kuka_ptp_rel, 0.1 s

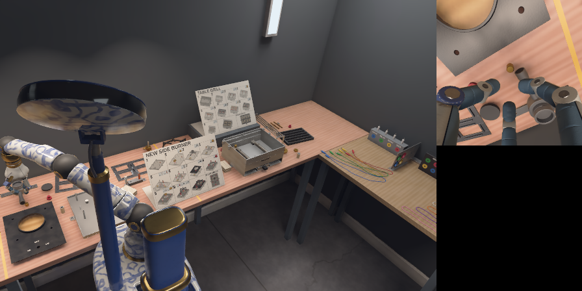R joints -42 56 -17 45 14 78 -1, 575 364 105, 3 1 -100, 86 51 3, 28, tips 0 -22 147, 19 11 146, -19 11 147. Torso joints 510. Base. Camera -820 304 1202, 67 -49 -57, -54 -84 8

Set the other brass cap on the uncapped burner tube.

PTP_REL {A1 -0.18, A2 -0.36, A3 0.11, A4 2.51, A5 0.04, A6 -2.84, A7 -0.36}
GRIP(27.8)
